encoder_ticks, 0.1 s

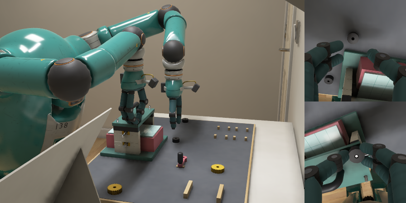R joints 110 41 -62 113 96 -100 -166, 396 -8 940, 0 0 -100, -14 -99 0, 15, tips 0 -17 145, 12 15 146, -12 16 146. L joints 127 66 -101 115 -77 71 -4, 458 150 886, 0 0 -100, 27 -96 0, 35, tips 0 27 146, 12 -26 147, -12 -26 147. Torso joints 401. Base. Camera 898 -932 1285, -42 87 -27, 90 43 -2
3296,2515,1348,3329,3137,908,162,15,0,-17,145,12,15,146,-12,16,146,3495,2801,899,3353,1170,2855,2007,35,0,27,146,12,-26,147,-12,-26,147,401,0,0,2048

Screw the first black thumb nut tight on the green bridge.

3300,2517,1345,3328,3140,910,352,0,0,0,138,12,3,142,-12,4,142,3495,2801,899,3353,1170,2855,2008,35,0,27,146,12,-26,147,-12,-26,147,401,0,0,2048
